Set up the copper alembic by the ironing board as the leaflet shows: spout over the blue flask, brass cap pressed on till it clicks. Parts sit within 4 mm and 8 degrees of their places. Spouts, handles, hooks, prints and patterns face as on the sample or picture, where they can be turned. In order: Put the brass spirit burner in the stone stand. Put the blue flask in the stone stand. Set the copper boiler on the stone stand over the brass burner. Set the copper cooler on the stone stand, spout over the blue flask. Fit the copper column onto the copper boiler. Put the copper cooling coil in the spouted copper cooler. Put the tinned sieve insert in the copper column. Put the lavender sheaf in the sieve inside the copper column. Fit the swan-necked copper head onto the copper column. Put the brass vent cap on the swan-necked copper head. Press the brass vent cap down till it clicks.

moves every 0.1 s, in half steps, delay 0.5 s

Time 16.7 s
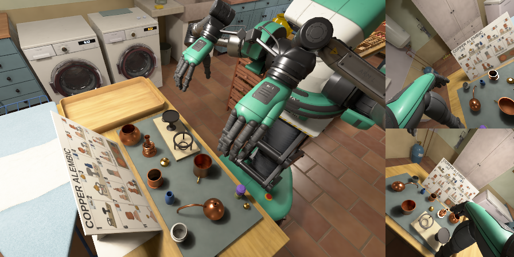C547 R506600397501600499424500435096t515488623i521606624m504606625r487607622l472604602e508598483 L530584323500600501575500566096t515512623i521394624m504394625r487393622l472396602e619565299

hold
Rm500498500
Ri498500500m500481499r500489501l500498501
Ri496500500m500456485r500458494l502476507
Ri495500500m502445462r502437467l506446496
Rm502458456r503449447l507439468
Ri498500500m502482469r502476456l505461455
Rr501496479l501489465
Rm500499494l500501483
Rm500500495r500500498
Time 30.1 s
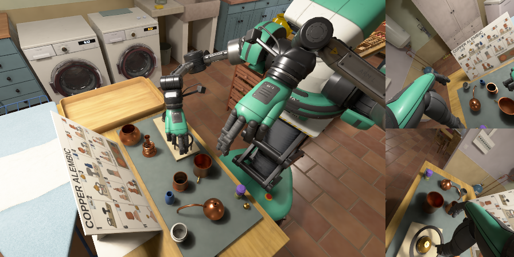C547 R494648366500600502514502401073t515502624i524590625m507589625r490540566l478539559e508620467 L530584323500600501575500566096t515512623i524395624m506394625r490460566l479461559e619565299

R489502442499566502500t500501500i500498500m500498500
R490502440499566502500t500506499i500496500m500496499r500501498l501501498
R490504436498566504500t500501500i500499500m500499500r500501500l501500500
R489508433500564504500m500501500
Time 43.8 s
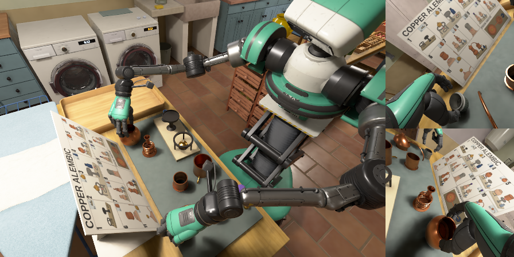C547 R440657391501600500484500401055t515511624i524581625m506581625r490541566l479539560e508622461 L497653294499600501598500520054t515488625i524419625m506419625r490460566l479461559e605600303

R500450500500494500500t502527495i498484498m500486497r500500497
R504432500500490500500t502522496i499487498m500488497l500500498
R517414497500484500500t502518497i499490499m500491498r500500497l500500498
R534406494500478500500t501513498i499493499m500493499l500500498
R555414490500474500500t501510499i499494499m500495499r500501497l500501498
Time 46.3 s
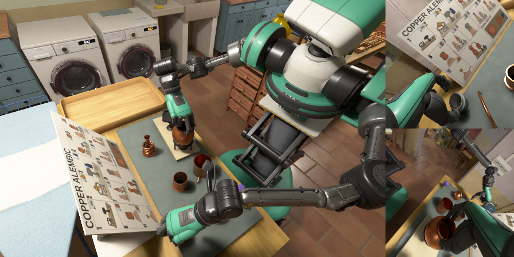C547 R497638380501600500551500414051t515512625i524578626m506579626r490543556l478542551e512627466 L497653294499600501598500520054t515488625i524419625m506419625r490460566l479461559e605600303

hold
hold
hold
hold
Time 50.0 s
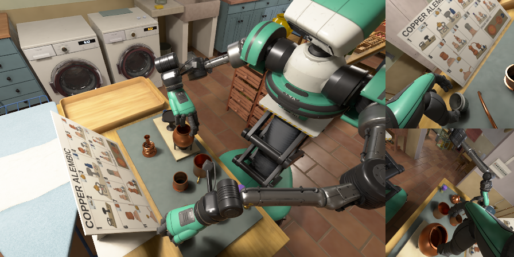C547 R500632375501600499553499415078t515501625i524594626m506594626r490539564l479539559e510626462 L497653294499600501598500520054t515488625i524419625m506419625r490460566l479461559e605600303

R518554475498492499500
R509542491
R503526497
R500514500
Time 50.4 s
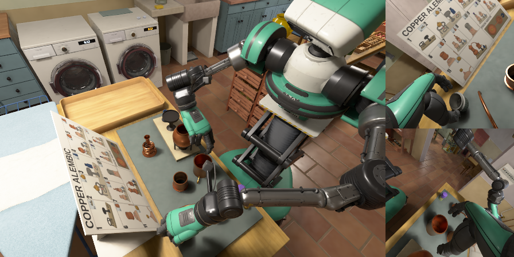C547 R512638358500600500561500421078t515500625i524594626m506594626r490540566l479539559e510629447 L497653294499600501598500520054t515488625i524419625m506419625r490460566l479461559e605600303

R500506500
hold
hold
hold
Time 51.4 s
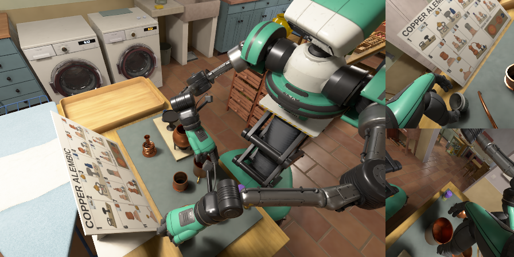C547 R516650353501600500565499424078t515500625i524594626m506594626r490540566l479539559e513634444 L497653294499600501598500520054t515488625i524419625m506419625r490460566l479461559e605600303

R500518500t500501500i500498500m500498500
R500512500t500507500i500493500m500492500
R500508500t500510500i500489500m500489500
Rt500506500i500496500m500499500
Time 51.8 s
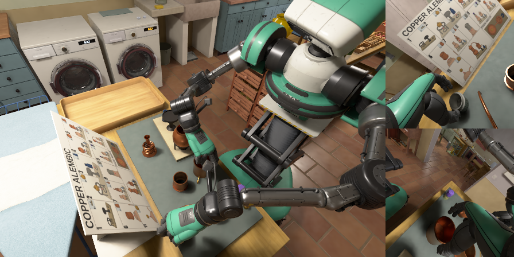C547 R516654353501600500565499424078t515500625i524594626m506594626r490540566l479539559e514635445 L497653294499600501598500520054t515488625i524419625m506419625r490460566l479461559e605600303

Rt500507500i500497500m500497499r500500499
Rt501519498i499492499m500491498r500500497l500500498
Rt502531495i499485499m500484497l501500497
Rt502531495i499485499m500484497r500500497
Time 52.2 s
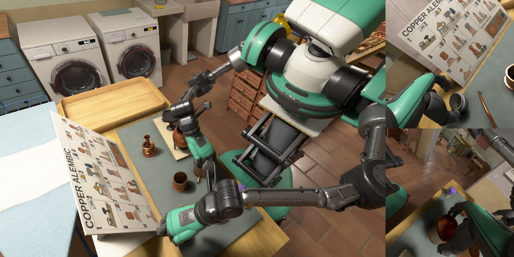C547 R516658353501600500565499424070t515504625i524589626m506589626r490540566l479539559e515636445 L497653294499600501598500520054t515488625i524419625m506419625r490460566l479461559e605600303

Rt502533493i499482498m500481496r500500497l501501497
Rt501530494m500482497r500500497
R502496501t501528495i498484498m500483497r500500497l500500498
R502484501500502500500t501525496i498486499m500485498r500500497l500500498
R499470502500508500500t501521497i499489499m500488498l500500498
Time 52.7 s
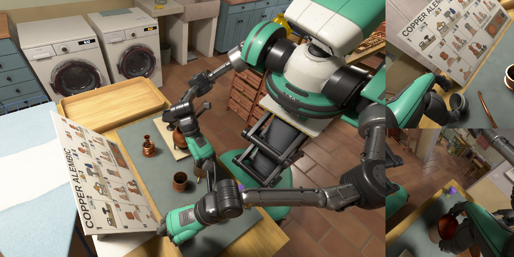C547 R516658353501600500565499424060t515510625i524585625m506586625r490540564l479539558e515636446 L497653294499600501598500520054t515488625i524419625m506419625r490460566l479461559e605600303

R499448502500520500500t501517499i499491500m500490499r500501498l500501498
R501428503500532500500t500514499i499493500m500492499l500501498
R497410505500548500500t500513499i499494500r500501499
R494402513502560501500t500516499i499493500r499501499l500501499
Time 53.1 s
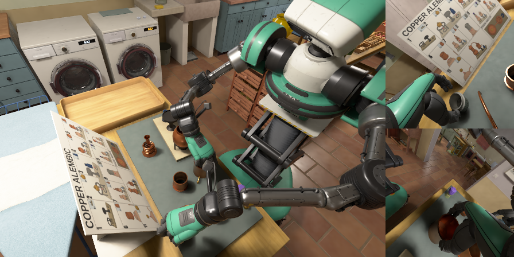C547 R516658353501600500565499424059t515510625i524584625m506585625r490540560l479540555e515636446 L497653294499600501598500520054t515488625i524419625m506419625r490460566l479461559e605600303

R486408526502566501500t501520498i499491499m500490498
R479420536500570500500t501522497i499490499m500489498r500501499
R472436547500570500500t501523497i499489499m500488498r500502499
R467448553500568500500
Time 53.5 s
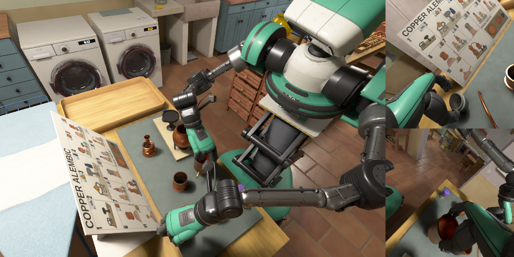C547 R515648353501600500554499416060t515509625i524584626m506584625r490541558l479540552e513634446 L497653294499600501598500520054t515488625i524419625m506419625r490460566l479461559e605600303

R464460558500568500500t501521497i499490499m500489498
R463470562500570500500
R460480563500570500500t501519498i499491499m500490498e491462558
R459488565502568501500e489444567
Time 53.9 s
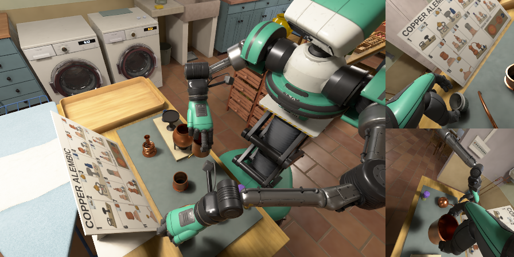C547 R512628358501600500508500400060t515509625i524584625m506584625r490541557l478541551e510628450 L497653294499600501598500520054t515488625i524419625m506419625r490460566l479461559e605600303

R457496568503568499500t500518499i499492500m500491499e495442568
R457502570501568498500t500517499e502444567
R455508574500570500500e507452561
R452516575500570500500t501519498i499491499m500490498e513452559
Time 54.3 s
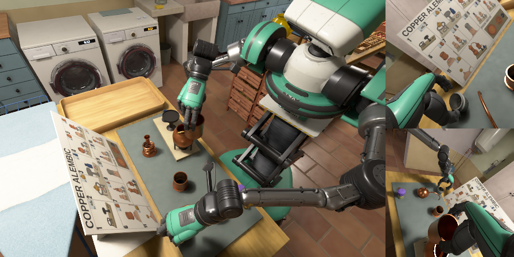C547 R504619371500600499457500410060t515509624i524584625m506584625r490543556l478541551e508624458 L497653294499600501598500520054t515488625i524419625m506419625r490460566l479461559e605600303

R452528575500566500500t501521497i499490499m500489498e519456559
R455536574502560501500t501522497
R469544554503544499500
R482542529500530500500t501520498
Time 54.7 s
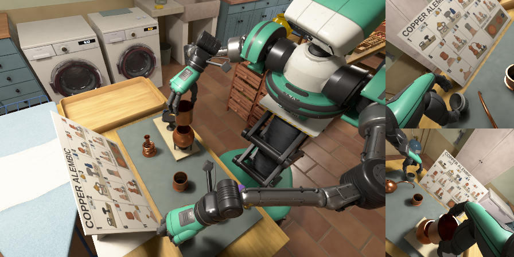C547 R495618386501600500418500442060t515509625i524584625m506585626r490543556l478541551e507612474 L497653294499600501598500520054t515488625i524419625m506419625r490460566l479461559e605600303

R492530512500516500500
R498518504500508500500t501518498i499492499m500490498
R502510501
Rt501517499i499492500
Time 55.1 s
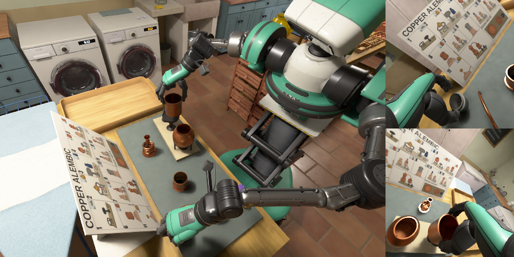C547 R485624402500600500401500489060t515509624i524584625m506584625r490543556l478541551e511603486 L497653294499600501598500520054t515488625i524419625m506419625r490460566l479461559e605600303

Rm500491499
R500498500
Rt500519498m500490498
Rt501521497i499490499m500489498
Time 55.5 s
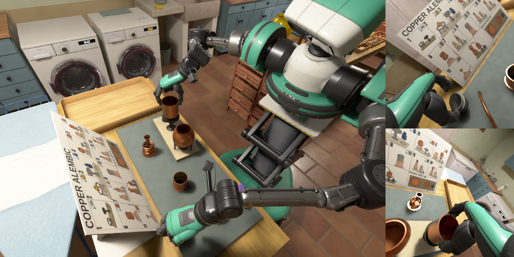C547 R482631406500600499400500504060t515509624i524584625m506585625r490543556l478541551e513602489 L497653294499600501598500520054t515488625i524419625m506419625r490460566l479461559e605600303

Rt501523497i499489499m500488498
hold
Rt500521498i499490499m500489498
Rt500520498i499491499
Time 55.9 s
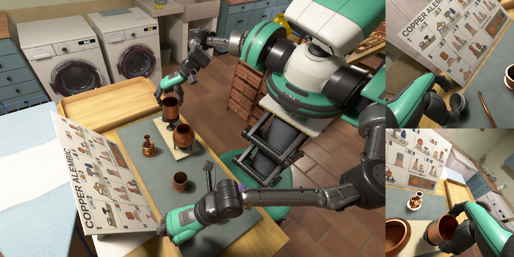C547 R482632406500600500400500504060t515509625i524584626m506585626r490543556l478541551e513603489 L497653294499600501598500520054t515488625i524419625m506419625r490460566l479461559e605600303

Rt500519498m500490498
R503500499502502501500t501518498
R503500499504504502500
R501502498504504502500i499492500
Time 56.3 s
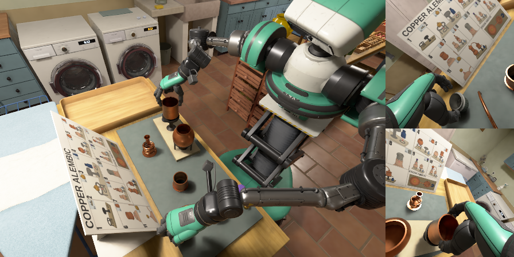C547 R482632406500600500400500504059t515509624i524584625m506584625r490543556l478541551e513603489 L497653294499600501598500520054t515488625i524419625m506419625r490460566l479461559e605600303

R501504498t501518499m500491499
R501504498
R502504501
R502504501t501520498i499491499m500489498
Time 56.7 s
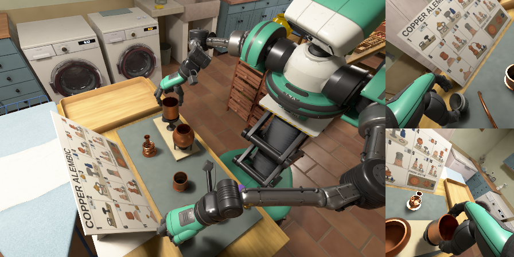C547 R482632406500600500400500505060t515509624i524584625m506584625r490543556l478541551e513603488 L497653294499600501598500520054t515488625i524419625m506419625r490460566l479461559e605600303

R500502500t501522497i499490499
R500502500t501523497i499489499m500488497
R500504500t500517498i499492499m500491498
R502504501t500506500i500497500m500497500
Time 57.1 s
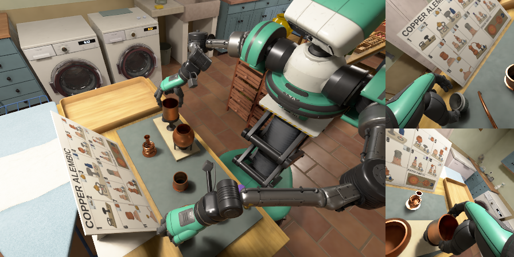C547 R482633406500600502400499506060t515509625i524584626m506585626r490543556l478541551e512605487 L497653294499600501598500520054t515488625i524419625m506419625r490460566l479461559e605600303

R502502501t500499500i500501500m500501500
Rt500499500i500502500m500502500
Rt500498500i500502500m500502500
Rt500498500i500502500m500502500
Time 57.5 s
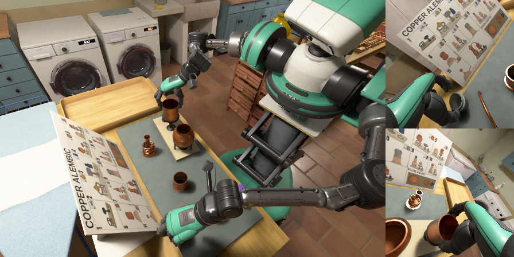C547 R482635406500600502400500507059t515509625i524584625m506585625r490543556l478541551e512605487 L497653294499600501598500520054t515488625i524419625m506419625r490460566l479461559e605600303

Rt500495500i500505500m500505500r500499501l500499501
Rt500493500i500507500m500507500r500500503l501498503
Rm500505500r500499504l501498505
Rt500497500r500497504l500500504
R500496500r500498505l500500503
R500484500r500499505
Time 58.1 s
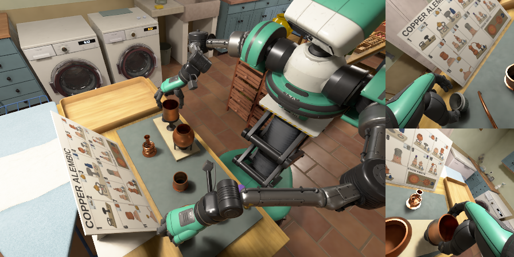C547 R482635406500600502400499507066t515506625i524587625m506588625r490543556l478541551e512605487 L497653294499600501598500520054t515488625i524419625m506419625r490460566l479461559e605600303

R501472498502498501500t500503500i499496500m500497500r500500505l501499504
R503462484502492501500t500508500i499495500m500495500r500500503
R507460461500480500500t500505500i500495500
R514474432500460500500t500504500i500495500m500495500
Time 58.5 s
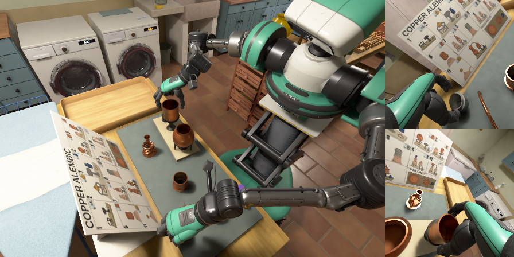C547 R482635406500600502400499506078t515500625i524593625m506593626r490540561l478540556e512605487 L497653294499600501598500520054t515488625i524419625m506419625r490460566l479461559e605600303

R518492409500444500500t500504500i500496500m500495500
R519502405498436499500t500504500i500498500m500498500r500500499l500500499
R520508410498432499500t501516499i500493500m500493499r500500497l500500498
R516512417498430499500t500501500i500499500m500499500r500500499l500500499e494510475
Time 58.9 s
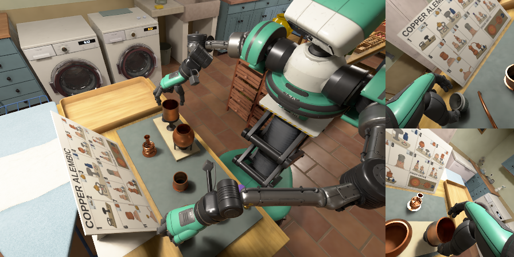C547 R483629403499600502400499502070t515504625i523589625m506590625r490540566l479539560e511606484 L497653294499600501598500520054t515488625i524419625m506419625r490460566l479461559e605600303

R516514422498430499500r500500501l500500501
R515514423498430499500
R515518425496430498500
R515522425496432498500
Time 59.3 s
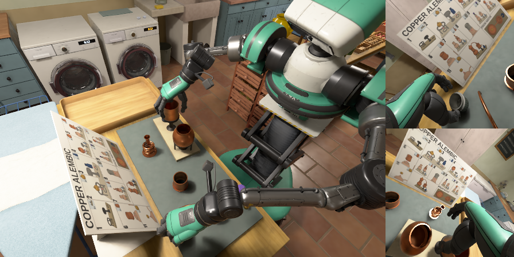C547 R486627384499600502408500461061t515509625i524585625m506585626r490540566l479539559e507612473 L497653294499600501598500520054t515488625i524419625m506419625r490460566l479461559e605600303

R515524425498432499500
R515530425498430499500
R513536424498432499500
R513548424498434499500
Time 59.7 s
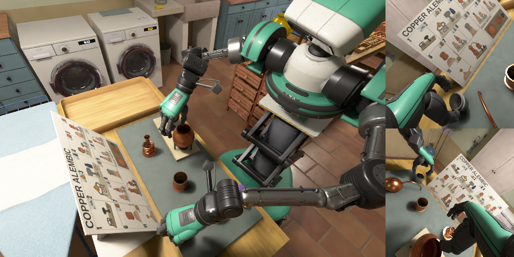C547 R490630367499600502441501420059t515510625i524584625m506584625r490540566l479539560e505615465 L497653294499600501598500520054t515488625i524419625m506419625r490460566l479461559e605600303

R513556429498438499500
R509558451498452499500
R505552474498468499500
R502536492500482500500
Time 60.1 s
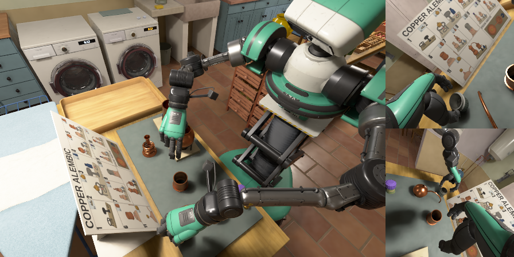C547 R493637351499600501488500401059t515510625i524584625m506584626r490540566l478539560e505619454 L497653294499600501598500520054t515488625i524419625m506419625r490460566l479461559e605600303

R501522498500492500500
R500512500500496500500
hold
R499500502
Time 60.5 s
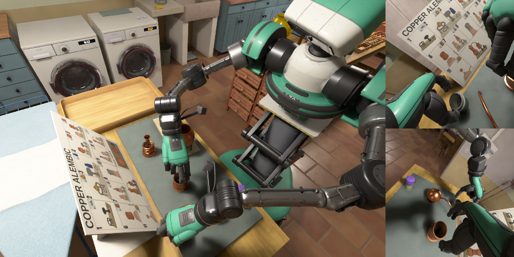C547 R495647338500600500526500404059t515510625i524584625m506584626r490540566l478539560e506622438 L497653294499600501598500520054t515488625i524419625m506419625r490460566l479461559e605600303

hold
hold
R500500500
R500506500
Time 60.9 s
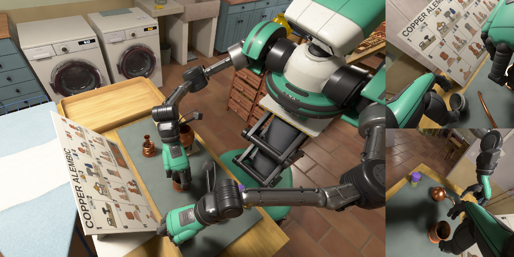C547 R496653337500600500536500407059t515510625i524584625m506584626r490540566l478539560e508623436 L497653294499600501598500520054t515488625i524419625m506419625r490460566l479461559e605600303

R499514502
R499522502
R499524502
R500522500
R500518500t500502500i500497500m500497500
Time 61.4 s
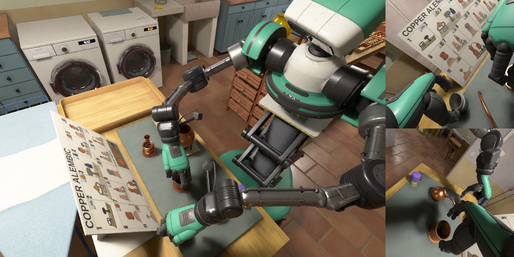C547 R496653337500600500535500406059t515510625i524584625m506584626r490540566l478539560e508623436 L497653294499600501598500520054t515488625i524419625m506419625r490460566l479461559e605600303

R502512501t500508500i500495500m500495500
R502508501t500505500i500495500m500495500
Rt500504500i500495500m500495500
Rt500504500i500495500m500495500
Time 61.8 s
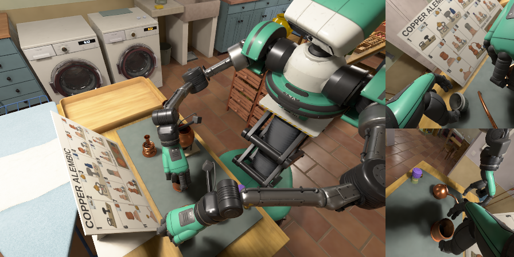C547 R495658337500600500535500406059t515510625i524584625m506584626r490540566l478539560e508625437 L497653294499600501598500520054t515488625i524419625m506419625r490460566l479461559e605600303

hold
Rt500506499i500498500m500497499r500500499l500500499
Rt501519497i499493499m500492498r500500497l501500498
R500496500t502530492i499487497m500486495l501500497
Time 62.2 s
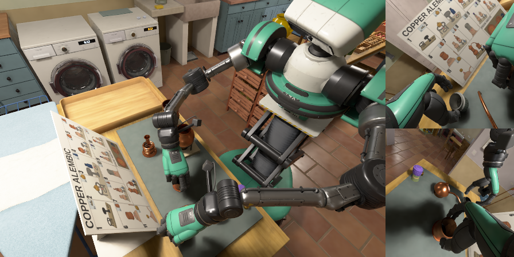C547 R495661337500600500535500406050t515515625i524580625m506580626r490540566l478539560e509626437 L497653294499600501598500520054t515488625i524419625m506419625r490460566l479461559e605600303

R500484500t503531492i499485497m499485495r500500497
R500468500498500499500t502529492i499484497m499484495r500500497l501500497
R501448503t502526494i498486498m499485496r500500497
R500428509t502522495i498488498m500488497r500500497l501501498
R500412524t501518497i499490499m500490498r500500497l500500498e481466513
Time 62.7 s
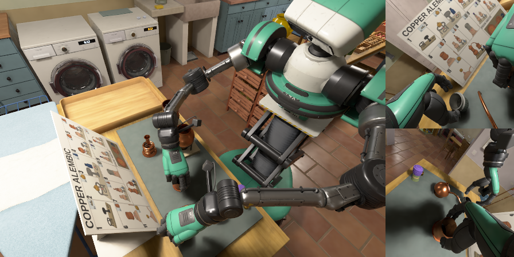C547 R495661337500600500535500406045t515517624i524577625m506577625r490540565l479539559e509626437 L497653294499600501598500520054t515488625i524419625m506419625r490460566l479461559e605600303

R501406540t501515498i499492499m500492499l500500498
R503412561t501512498i500493499m500493499r500501497l500500498
R504422577t501510498i499495499m500494498l500501498
R503436589t500509499m500495499
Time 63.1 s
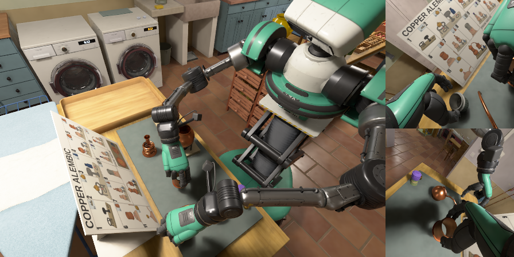C547 R495653338501600499535499406044t515517624i524576625m506576625r490540561l479539555e508624437 L497653294499600501598500520054t515488625i524419625m506419625r490460566l479461559e605600303

R503452598r499501499l500501499
R503470603t501515498i500494499m500493498r499502499l500501500
R504484601t501521496i500491498m500491497
R504500581m500490497l500501500
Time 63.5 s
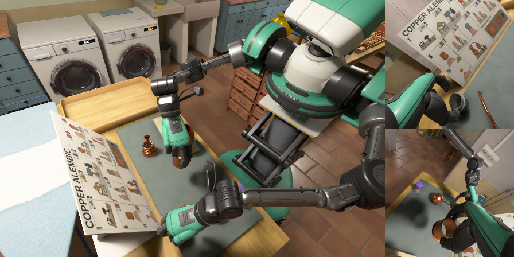C547 R496633348500600499535499406045t515516625i524576626m506576626r491540558l479539553e504618442 L497653294499600501598500520054t515488625i524419625m506419625r490460566l479461559e605600303

R504512559i499491499l500501499
R502516534t501519497m500491498r500501499
R500516513
R499510502t501518497i499492499
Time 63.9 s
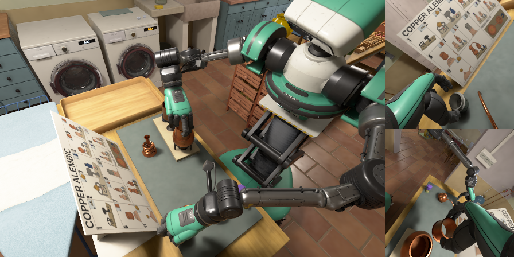C547 R496624369500600499535499406045t515516625i524576625m506576625r490542557l478541552e504614460 L497653294499600501598500520054t515488625i524419625m506419625r490460566l479461559e605600303

R500504500t501516497i499493499m500492498
Rt501515498
R500500500t501514498i499494499m500493498
Rt501513498
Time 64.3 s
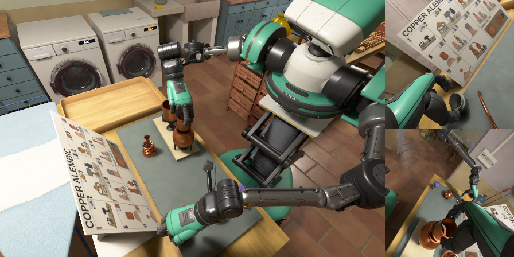C547 R497626380500600499535499406044t515516625i524575625m506576625r490543556l478542551e507612474 L497653294499600501598500520054t515488625i524419625m506419625r490460566l479461559e605600303

hold
hold
R502500501t501515498
R502502501503500499500
R500504500
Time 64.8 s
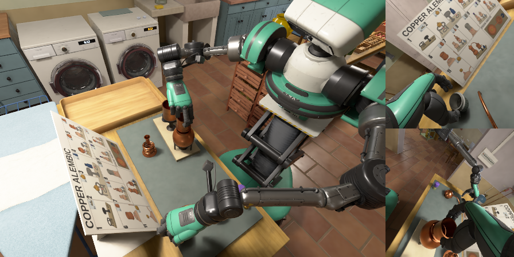C547 R496628380500600499535499406045t515516625i524576626m506576625r490543556l478542551e508612475 L497653294499600501598500520054t515488625i524419625m506419625r490460566l479461559e605600303

R501504498
R503504499
R502504501
R500504500
R500504500
R500506500
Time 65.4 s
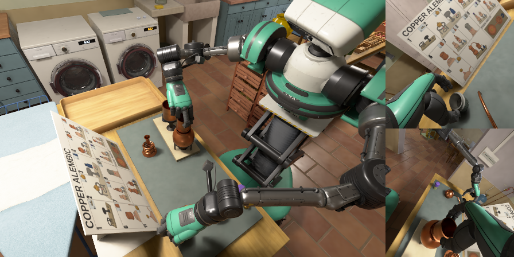C547 R496628380501600500535500406045t515516625i524576625m506576625r490543556l478542551e507613474 L497653294499600501598500520054t515488625i524419625m506419625r490460566l479461559e605600303

R502508501t501511498i499495499m500495499
R502508501t500504500i500498500m500498500
Rt500499500i500501500m500501500
Rt500499500
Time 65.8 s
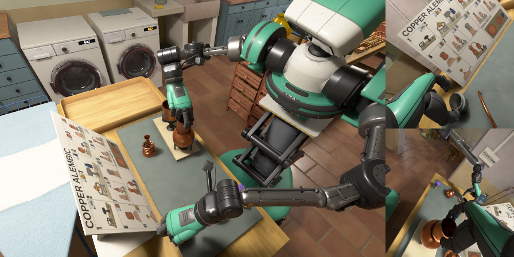C547 R497629380501600500535500406045t515516625i524576625m506576625r490543556l478542551e508613474 L497653294499600501598500520054t515488625i524419625m506419625r490460566l479461559e605600303

Rt500499500i500502500m500502500
Rt500498500i500503500m500503500
Rt500495500i500506500m500506500r500499501l500499501
R500500500t500494500i500506500m500506500r500499502
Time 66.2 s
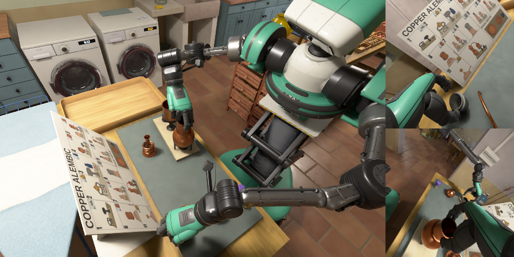C547 R497631380501600500535500406045t515516624i524576625m506576625r490543556l478542551e508613475 L497653294499600501598500520054t515488625i524419625m506419625r490460566l479461559e605600303

Rt500496500r500498506l501498505
R500496500t500499500r500499504l501499503
R500484500r500497504l501499506
R497472501500504500500t500503500i500497500m500496500r500499506l500499505
R487462499500518500500t500509500i500491500m500491500
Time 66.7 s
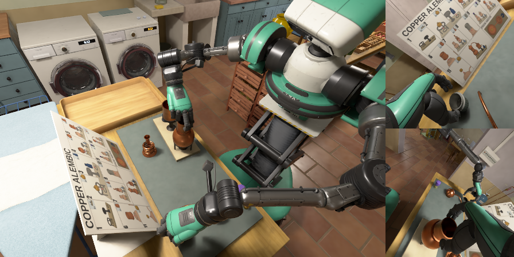C547 R497631380501600500535500406055t515511625i524581626m506582626r490542556l478541551e508613475 L497653294499600501598500520054t515488625i524419625m506419625r490460566l479461559e605600303

R473462496500534500500t500511500i500488500m500488500
R461478493500552500500t500511500i500489500m500489500
R455496492500564500500t500503500i500494500m500494500e501482518
R455506492499568502500t500503500i500497500m500497500
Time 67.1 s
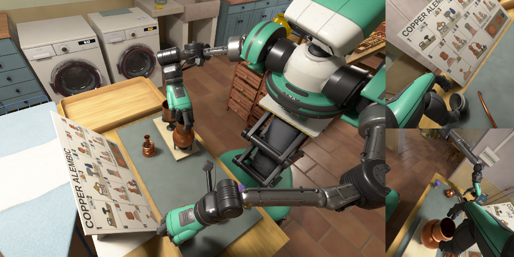C547 R496630380501600500535500406060t515509625i524584626m506585625r490541561l479540555e508613474 L497653294499600501598500520054t515488625i524419625m506419625r490460566l479461559e605600303

R459510492499568502500t500501500i500498500l501500500
R463510494500570500500t501508498i500496499m500496498r500500499l501500499
R465512495500570500500t500503500i500500499m500499500r500501500l501500500
R466514493499568502500t500501500i500501500
